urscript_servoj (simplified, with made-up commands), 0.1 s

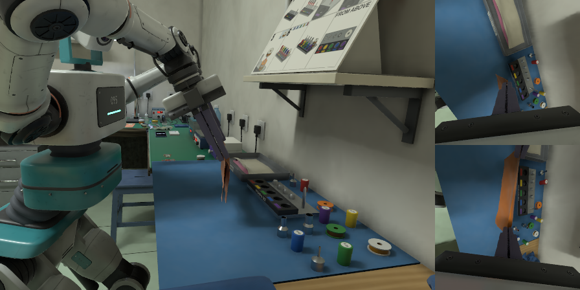R joints 134 43 -108 124 -84 77 -12, 444 -152 168, 47 1 -88, 88 2 47, 2. L joints 120 22 -92 114 92 -88 2, 441 42 168, 47 1 -88, 88 0 47, 2. Torso joints 208. Base. Camera 426 -778 326, 1 98 -21, 100 0 4
right: servoj([2.3407, 0.7492, -1.8847, 2.1675, -1.4626, 1.3498, -0.2121])
right: rq_move(251)
left: servoj([2.0994, 0.3908, -1.6097, 1.9863, 1.5975, -1.5422, 0.0277])
left: rq_move(251)
set_torso([0.208])
set_base([0.000, 0.000, 0.0000])

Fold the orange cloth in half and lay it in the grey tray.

right: servoj([2.3411, 0.7494, -1.8849, 2.1688, -1.4640, 1.3502, -0.2103])
right: rq_move(250)
left: servoj([2.1015, 0.3880, -1.6096, 1.9877, 1.5995, -1.5470, 0.0395])
left: rq_move(250)
set_base([0.000, 0.000, 0.1065])
